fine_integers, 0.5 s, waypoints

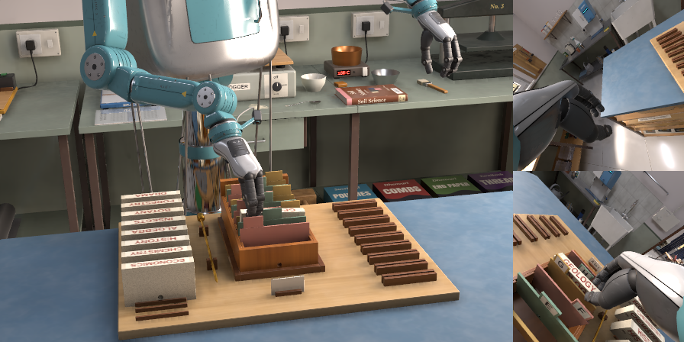R 484 -223 124, 5 5 -100, 96 -29 4, 17, tips 19 31 125, 19 65 126, 4 62 125. L 423 401 281, 0 0 -100, -100 0 0, 29, tips 15 -25 124, 21 -69 125, 4 -69 125. Base. Camera 1504 -1012 690, -73 58 -36, 63 78 -3
48447,-22299,12381,-25191,-18641,-1109,1736,1891,3087,12494,1897,6461,12554,411,6184,12543,42322,40132,28077,-22220,22168,-51,2936,1536,-2472,12422,2139,-6916,12490,441,-6900,12508,0,0,0

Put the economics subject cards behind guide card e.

49797,-29439,15616,-25858,-17742,-726,2572,1557,2608,12468,2116,6653,12527,410,6622,12511,42308,40128,28089,-22219,22166,-52,2935,1542,-2459,12424,2143,-6922,12489,444,-6850,12506,-4,4,-2
